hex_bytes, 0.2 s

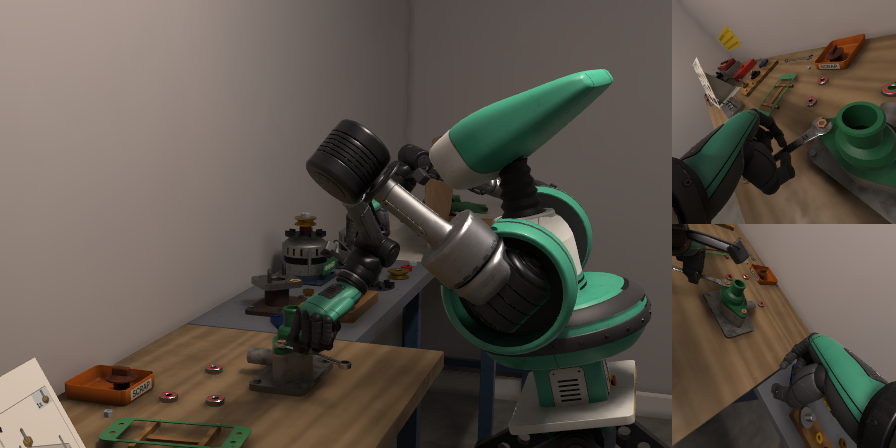R 66 391 1872, 0 100 -2, -98 0 -22, 14, tips 15 26 124, 16 67 125, 7 43 74, -10 40 66, -21 39 60. L -39 501 1555, -15 99 -3, 73 13 68, 3, tips 18 -33 107, 19 -56 109, 7 -45 62, -10 -43 56, -22 -42 51. Base. Camera 575, 0 17 99, 100 -1 0

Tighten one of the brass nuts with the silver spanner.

800800800800800800DAF80080080080080080080080080080080080080080080080077F80C7EB8389A7FFF800800800800800800800800800800800800800800800800800800
